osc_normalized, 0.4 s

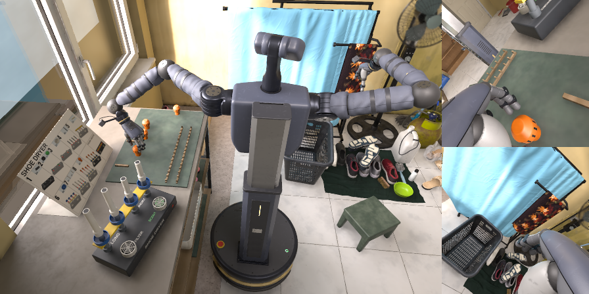R 411 -459 300, 0 0 -100, 100 0 0, 96, tips 15 -12 123, 21 106 124, 4 106 125, -13 107 122, -28 104 102. L 91 637 69, 0 0 -100, 50 87 0, 55, tips 15 -12 124, 23 -82 125, 6 -82 125, -10 -40 66, -21 -39 59. Base. Camera -941 73 1113, 71 9 -70, 11 -99 -1

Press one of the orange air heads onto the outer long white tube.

[0.000, 0.000, 0.000, 0.000, 0.000, 0.000, -1.00, 0.000, 0.000, 0.000, 0.000, 0.000, 0.000, 0.000, 0.000, 0.000, 0.000, 0.000, 0.000, 0.000, 0.000, 0.000, 0.001, 0.001, -0.094, 0.000, 0.000, 0.000, 0.19, 0.000, -0.063, -0.005, 0.000, 0.042, 0.000, 0.000, 0.042, 0.000, 0.000, 0.000, 0.000, 0.000, 0.000, 0.000, 0.000, 0.000, 0.000]
